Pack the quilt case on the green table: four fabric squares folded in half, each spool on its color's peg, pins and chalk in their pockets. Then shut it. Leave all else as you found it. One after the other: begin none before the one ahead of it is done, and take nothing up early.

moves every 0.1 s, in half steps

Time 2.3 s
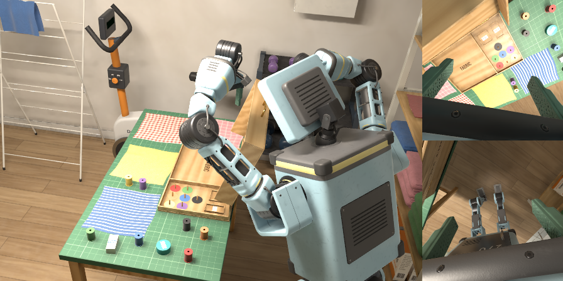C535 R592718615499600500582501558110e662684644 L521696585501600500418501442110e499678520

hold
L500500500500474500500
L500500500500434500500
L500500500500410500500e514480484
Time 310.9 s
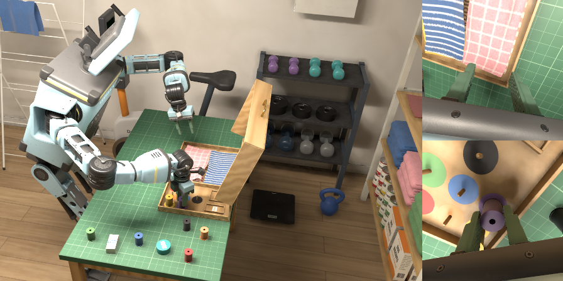C535 R483809582500600500558500419031e415743547 L483782670524597496404524516050e463729749

R500500500500500500512
hold
hold
hold
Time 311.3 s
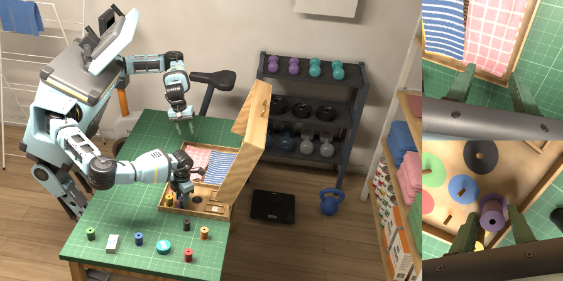C535 R483809582500600500558500419043e415744547 L483782670524597496404524516050e463729749

R500490500
R500470500
R500454500500500500503
R500450500
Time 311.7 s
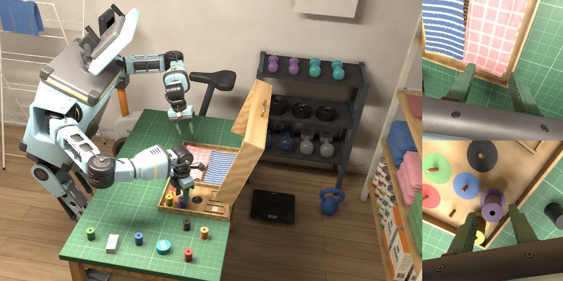C535 R483803582500600500558500419046e415741546 L483782670524597496404524516050e463729749

R500462500
R500482500
hold
hold
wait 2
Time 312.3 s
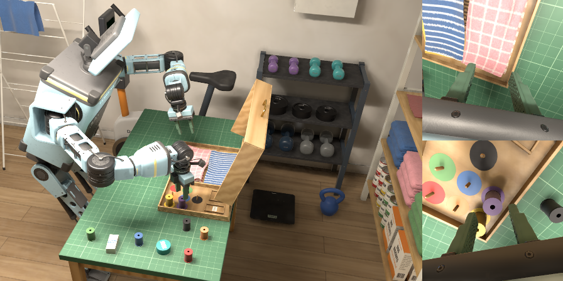C535 R483798582500600500558500419046e415739546 L483782670524597496404524516050e463729749

R478494473499500498504e476488478
R455486444499500498508
R447482432
R447486432
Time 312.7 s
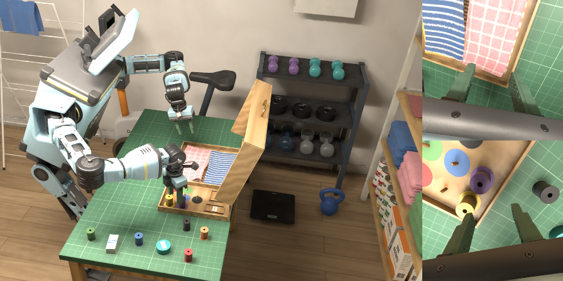C535 R475796572501600500558500419054e405737539 L483782670524597496404524516050e463729749

R448494434
R451502435
R451506435
R450508433
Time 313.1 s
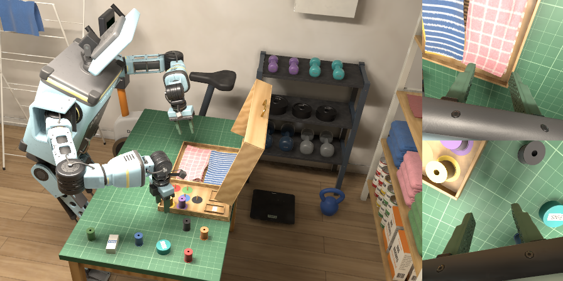C535 R464796558500600500558500419054e391737531 L483782670524597496404524516050e463729749

R451508435
R451506435
R451506435
R451506435498500501500
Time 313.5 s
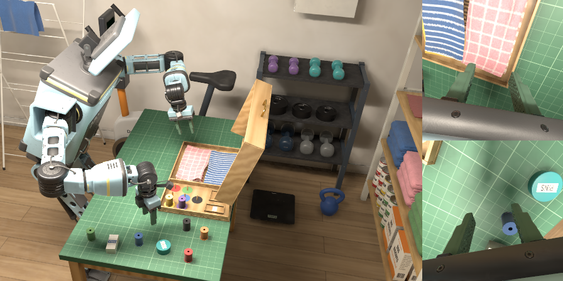C535 R455797545500600500558500419054e377736527 L483782670524597496404524516050e463729749

R451506432
R455506440
R471504463
hold
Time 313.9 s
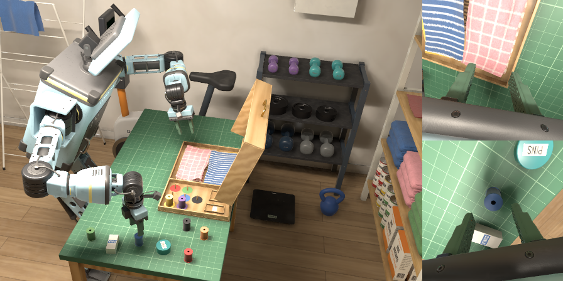C535 R444798532500600500558500419054e367735526 L483782670524597496404524516050e463729749

hold
hold
R503520501500500500497
R505540502
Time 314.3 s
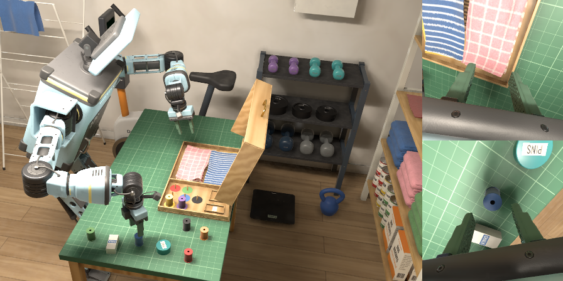C535 R444799532500600500558500419054e367736526 L483782670524597496404524516050e463729749

R505548502500500500497e512504501
R505542502
R505530502
R501520502
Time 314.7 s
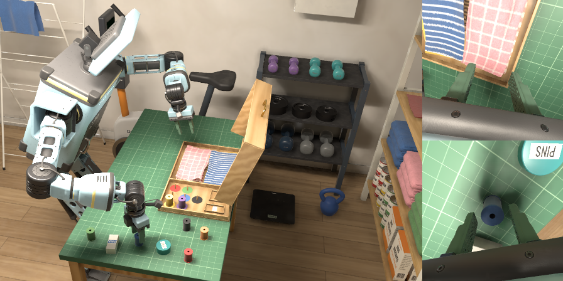C535 R445808532500600500558500419048e370737526 L483782670524597496404524516050e463729749

R500514500
R500514500
R500510500500500500497
hold
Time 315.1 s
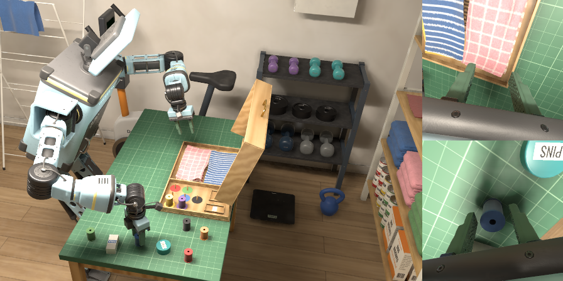C535 R446812532500600500558500419046e370738526 L483782670524597496404524516050e463729749

hold
hold
hold
R500500500500500500497
hold
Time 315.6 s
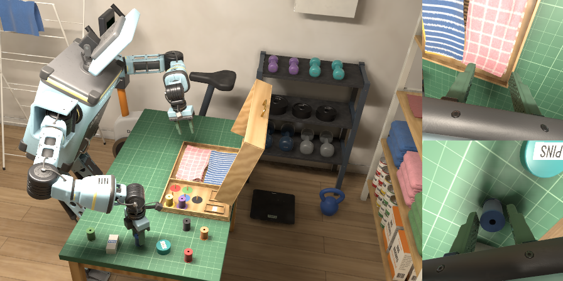C535 R445812532500600500558500419042e370738526 L483782670524597496404524516050e463729749

R500500500500500500497
hold
R500500500500500500497
hold
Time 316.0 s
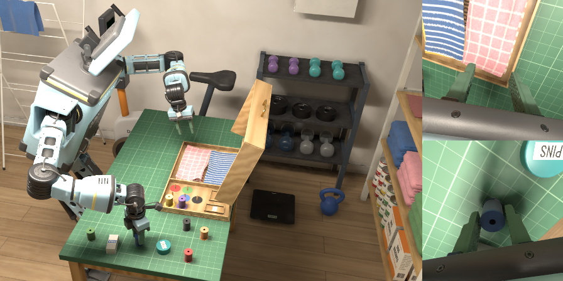C535 R445812532500600500558500419036e370738526 L483782670524597496404524516050e463729749

R500500500500500500497
hold
R500500500500500500497
hold
R500500500500500500497
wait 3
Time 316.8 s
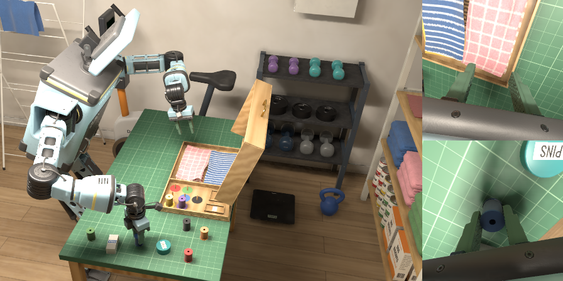C535 R445812532500600500558500419031e370738526 L483782670524597496404524516050e463729749

R500486500
R500472500
R500466500
R501468502
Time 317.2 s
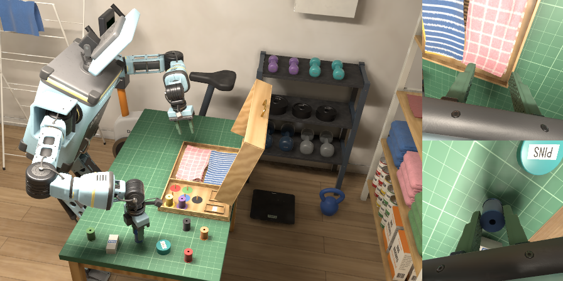C535 R445806532500600500558500419031e369737526 L483782670524597496404524516050e463729749

R503462505
R507456510
R508454512
R510456515
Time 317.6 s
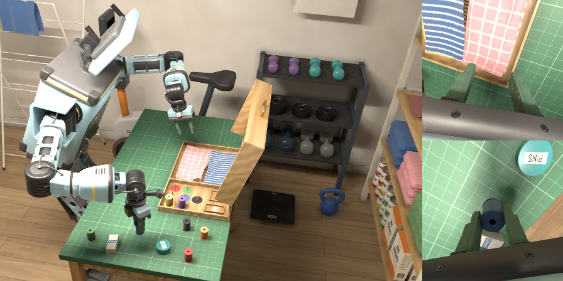C535 R447796534500600500558500419031e370735526 L483782670524597496404524516050e463729749

R523472538
R539490561
R547498573e559498511
R548498575
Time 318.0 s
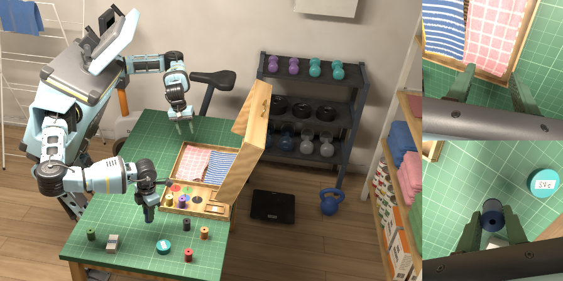C535 R455794547500600500558500419031e378735527 L483782670524597496404524516050e463729749

R547496573
R544498572
R544498572
R546498571
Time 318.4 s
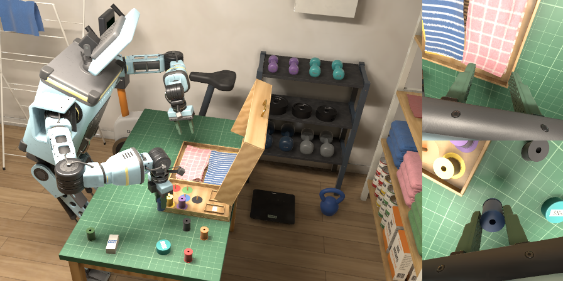C535 R465793563500600499558499419031e392736532 L483782670524597496404524516050e463729749

R547498573502500499500e564498531
R547498573
R544498572
R544500572
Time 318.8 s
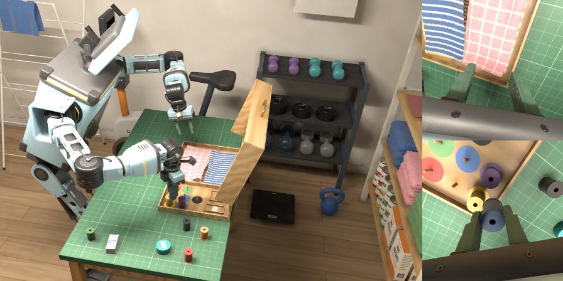C535 R475793579500600500558500419031e406736539 L483782670524597496404524516050e463729749

R547498573
R545498569
R531508550501500502500e540500536
R517520530
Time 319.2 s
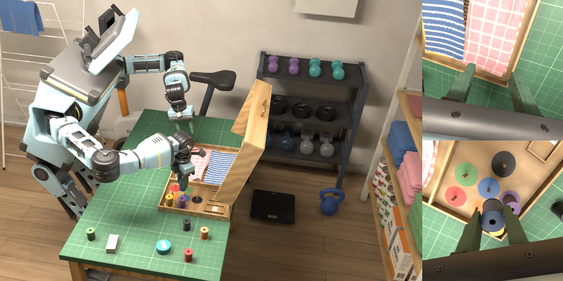C535 R483793592500600500558500419031e418737549 L483782670524597496404524516050e463729749

R511524519
R510522515
R507512510
hold
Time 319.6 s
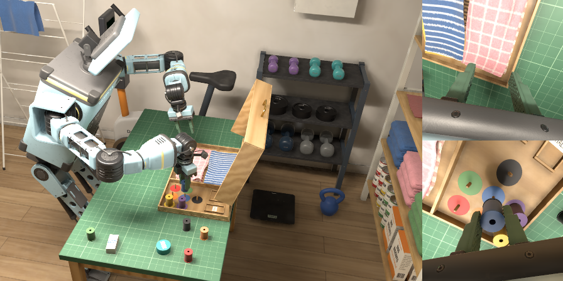C535 R485797595500600500558500419031e421739552 L483782670524597496404524516050e463729749

hold
hold
hold
R500510500
R500518500
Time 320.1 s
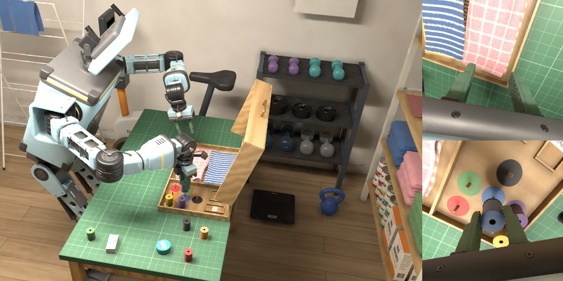C535 R485799595500600500558500419031e421739552 L483782670524597496404524516050e463729749

R499520498
R501518497
R502512499
hold
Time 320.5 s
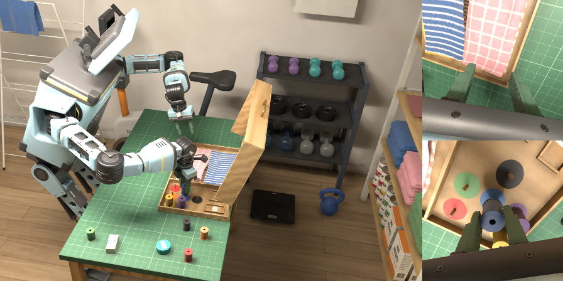C535 R486802595500600500558500419031e421741552 L483782670524597496404524516050e463729749

hold
hold
R498504501
R499510498
R499512498
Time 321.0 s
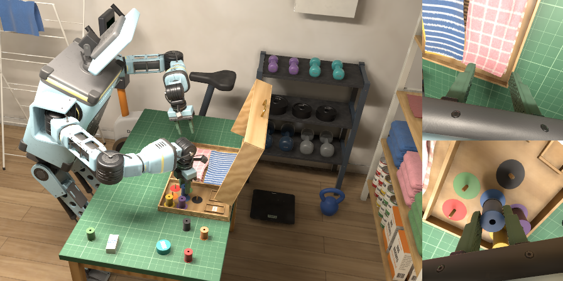C535 R485803595500600500558500419031e421742552 L483782670524597496404524516050e463729749

R500512500
R500516500
R500520500
R500520500
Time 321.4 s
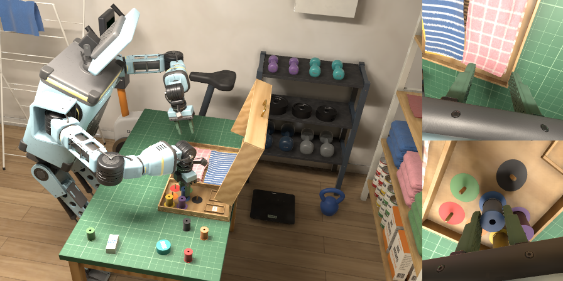C535 R485807595500600500558500419031e421743552 L483782670524597496404524516050e463729749

R500518500
R500512500
hold
hold
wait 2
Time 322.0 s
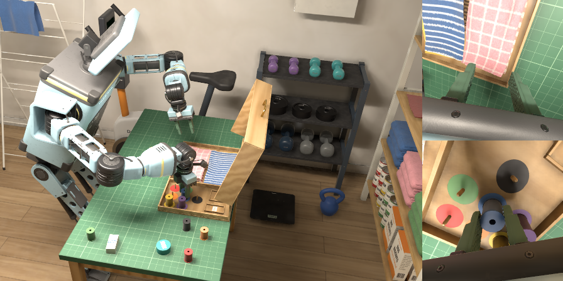C535 R485809595500600500558500419031e421745553 L483782670524597496404524516050e463729749

R500502500500500500512
hold
hold
hold
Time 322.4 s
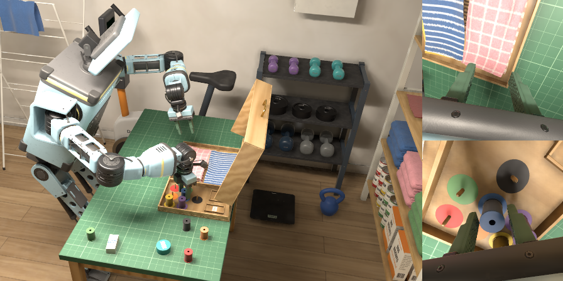C535 R485809595500600500558500419043e421745553 L483782670524597496404524516050e463729749

R500488500
R500468500
R500452500500500500503e502472495
R500450500
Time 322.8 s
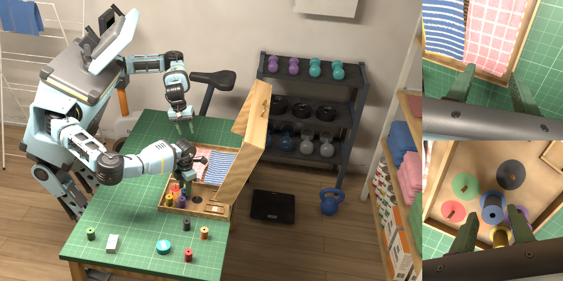C535 R485803595500600500558500419046e421742552 L483782670524597496404524516050e463729749

R500462500
R500482500
hold
hold
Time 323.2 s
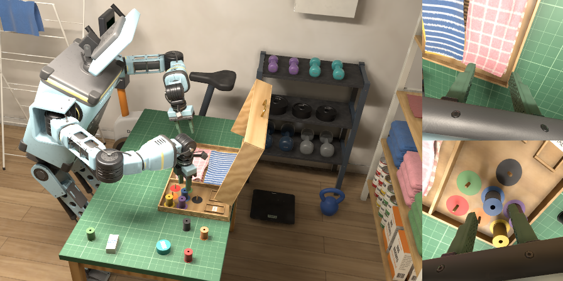C535 R485798595500600500558500419046e421739552 L483782670524597496404524516050e463729749

hold
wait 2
R475490481500500500504
R449480463500500500508
R438476455
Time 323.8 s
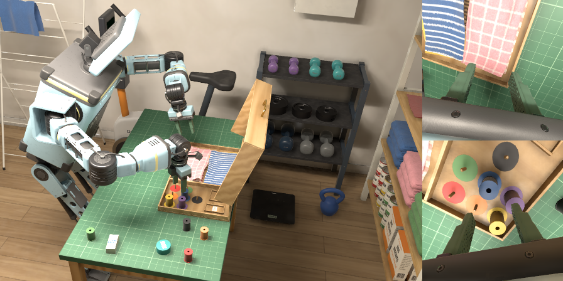C535 R478796590500600500558500419054e416738547 L483782670524597496404524516050e463729749

R436480456
R434488456
R429498455e429490455
R424502453
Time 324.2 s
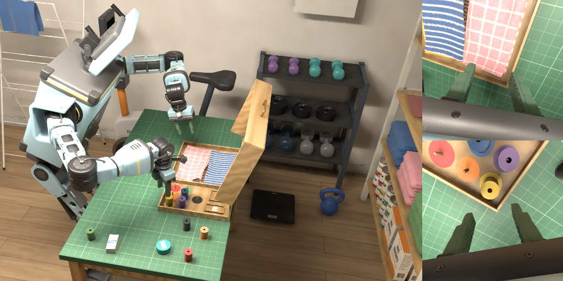C535 R463794580500600500558500419054e401737536 L483782670524597496404524516050e463729749

R423500451500500500500
R421502452
R424502453
R424502453
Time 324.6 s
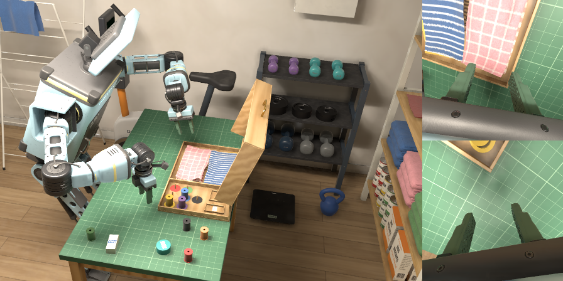C535 R448794570500600500558500419054e382736528 L483782670524597496404524516050e463729749

R424502453
R425502452
R425500452498500501500
R424500453
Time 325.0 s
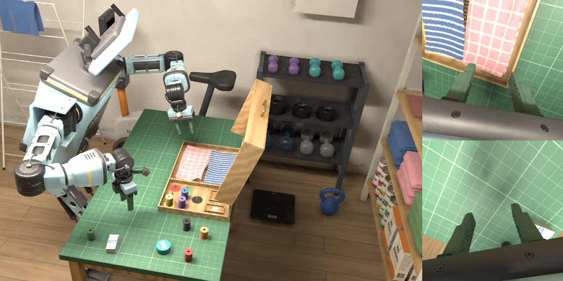C535 R429794559500600500558500419054e362734525 L483782670524597496404524516050e463729749

R424502453
R424502453
R425500452
R424500453e405492524
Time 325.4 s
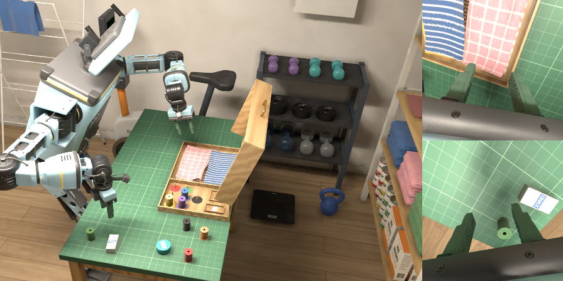C535 R414794549500600500558500419054e340731528 L483782670524597496404524516050e463729749

R424504453e408494529
R427516451e416490532
R433524450e429490532
R458518469
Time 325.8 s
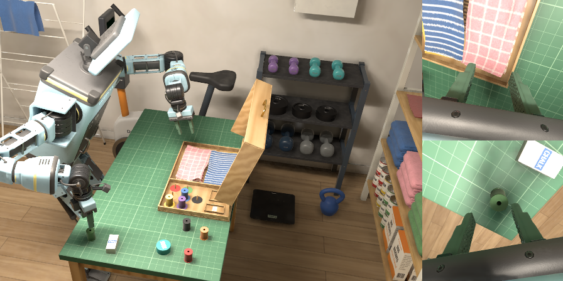C535 R398798539500600500558500419054e322729535 L483782670524597496404524516050e463729749

hold
hold
hold
R506520499500500500497
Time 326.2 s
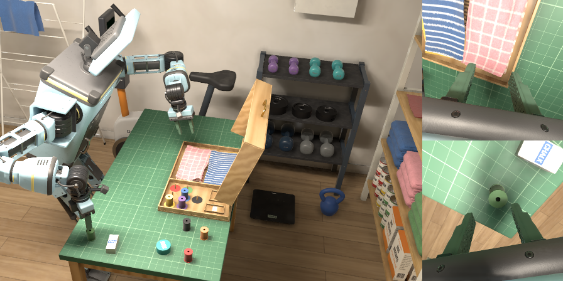C535 R396799537500600500558500419054e320729536 L483782670524597496404524516050e463729749

R512540497
R514546493500500500497
R513542496
R508532498
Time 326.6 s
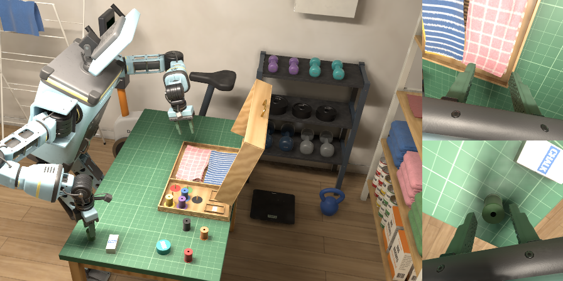C535 R399808537500600501558501419049e325729533 L483782670524597496404524516050e463729749

R502520499
R500514500
R500512500
R500508500500500500497
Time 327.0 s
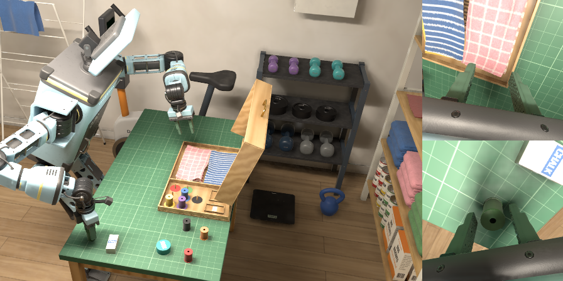C535 R399812536500600500558500419047e327729533 L483782670524597496404524516050e463729749

hold
hold
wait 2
R500500500500500500497
hold
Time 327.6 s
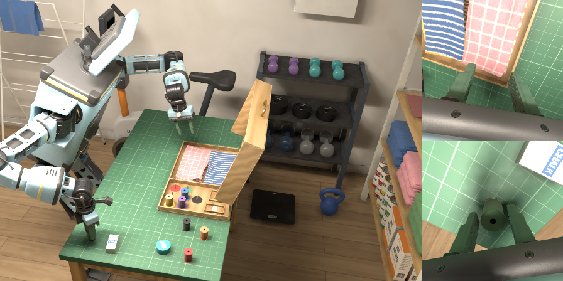C535 R399812536500600500558500419043e327729532 L483782670524597496404524516050e463729749

R500500500500500500497
hold
R500500500500500500497
hold
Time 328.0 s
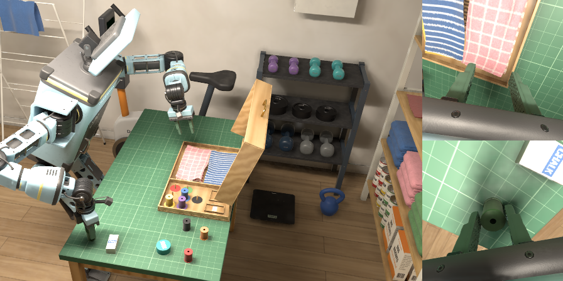C535 R399812536500600500558500419037e327729532 L483782670524597496404524516050e463729749

R500500500500500500497
hold
R500500500500500500497
hold
R500500500500500500497
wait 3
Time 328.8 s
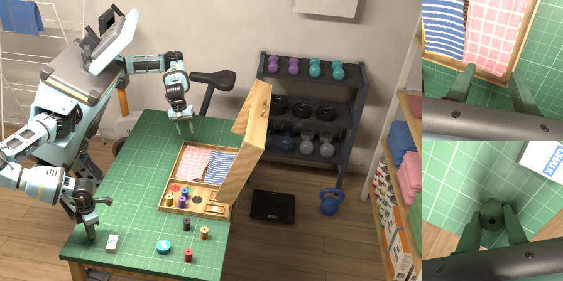C535 R399812536500600500558500419031e327729532 L483782670524597496404524516050e463729749

R500486500
R500474500
R500468500e489506505
R502466499
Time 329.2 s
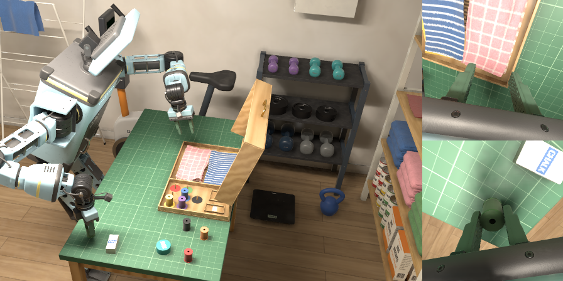C535 R399807536500600500558500419031e325729533 L483782670524597496404524516050e463729749

R504462503
R508456507
R512454510
R515458513
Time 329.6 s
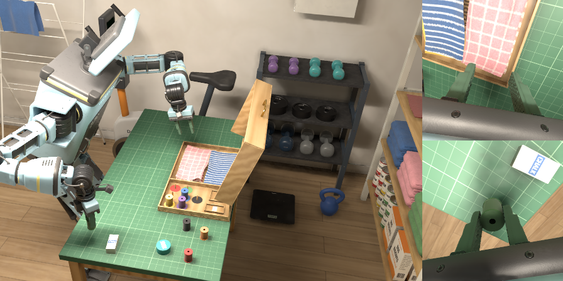C535 R401796538500600500558500419031e324729534 L483782670524597496404524516050e463729749

R534474528
R556490546
R569498555
R569500555
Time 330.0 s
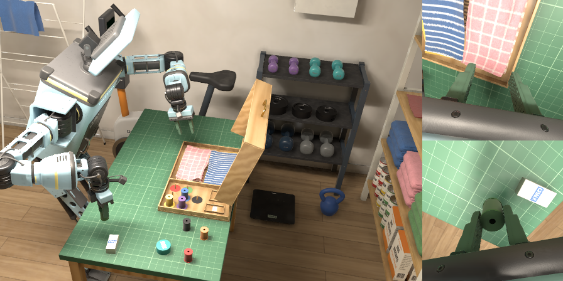C535 R414794548500600500558500419031e336730529 L483782670524597496404524516050e463729749

R567500554
R567498554
R567498556
R567498556
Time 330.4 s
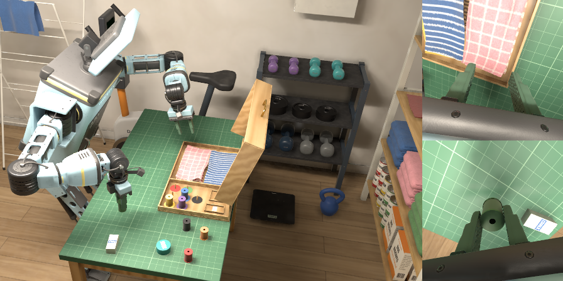C535 R428793560500600500558500419031e356733525 L483782670524597496404524516050e463729749

R567500554
R567500554502500499500e594504510
R567498554
R569496555
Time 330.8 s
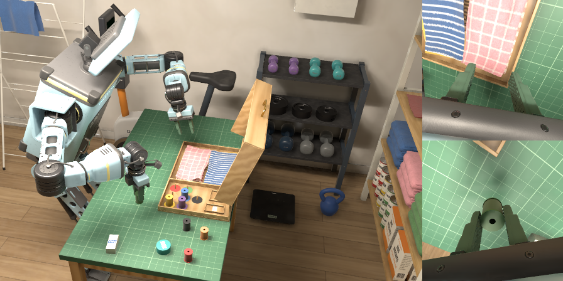C535 R441793570500600500558500419031e377735527 L483782670524597496404524516050e463729749

R567500556
R567500554
R567498554
R567498554e579498539
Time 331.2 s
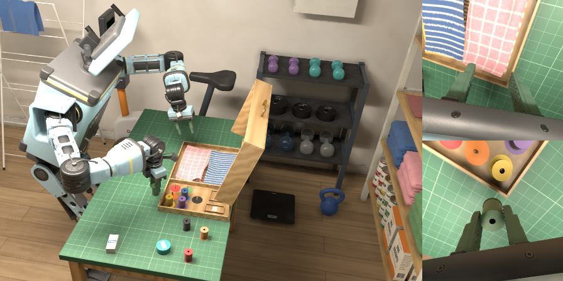C535 R456793583500600500558500419031e396737534 L483782670524597496404524516050e463729749

R567498554
R568498553
R567500556
R567498554
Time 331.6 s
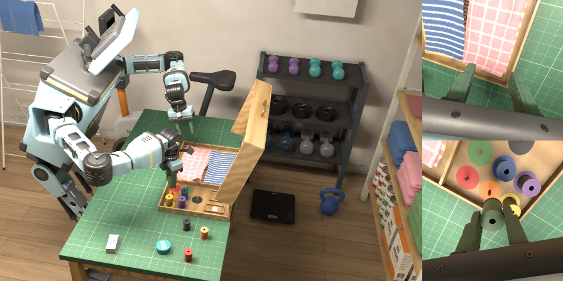C535 R473793596500600500558500419031e413737544 L483782670524597496404524516050e463729749

R567498554
R563500552
R547510537
R528520520
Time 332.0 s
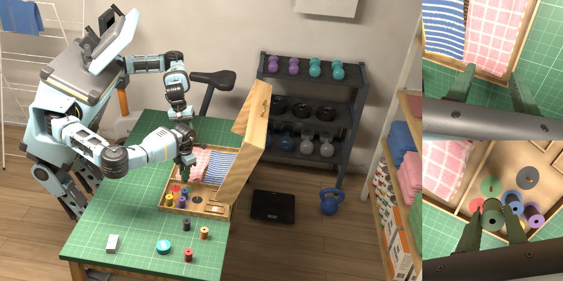C535 R485794606500600500558500419031e424738556 L483782670524597496404524516050e463729749

R518524514e512504516
R515520513
R509512509
hold
